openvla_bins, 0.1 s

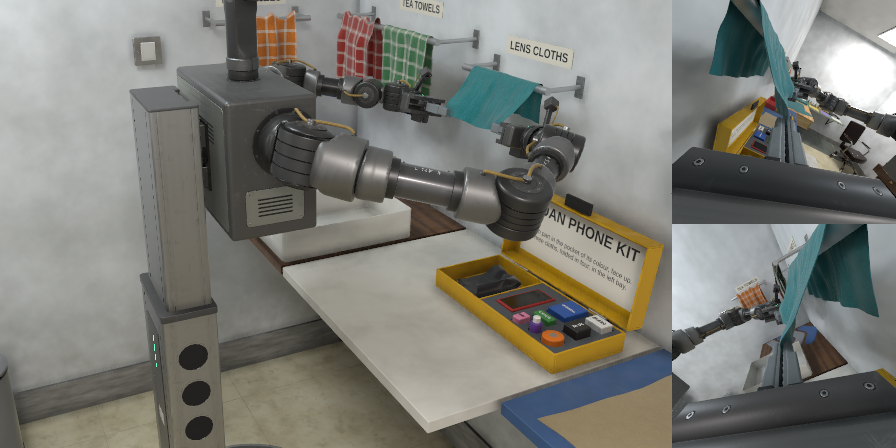R 372 -219 1679, -40 -31 86, 89 7 44, 2. L 281 -284 1856, 54 32 -78, -82 -1 -58, 2. Base. Camera 1648, 1 -92 -39

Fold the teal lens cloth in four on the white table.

122 128 124 123 123 138 0 123 127 125 123 124 139 0 128 128 128
